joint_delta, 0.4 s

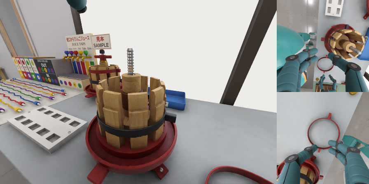R joints 96 56 -76 128 95 -84 -112, 326 -102 149, -1 0 -100, -91 -41 1, 28, tips 0 -23 145, 12 22 146, -12 22 147. L joints 113 73 -61 138 -53 93 103, 240 153 305, -1 1 -100, 99 16 0, 26, tips 0 22 145, 12 -21 146, -12 -21 146. Torso joints 478. Base. Head 30 23. Camera 189 45 249, 80 46 -38, 49 -87 0

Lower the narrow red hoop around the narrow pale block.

R394646447541403570425501t500500500i500500500m500500500 L437322409471323435521501t500501500i500499500m500499500 E500500
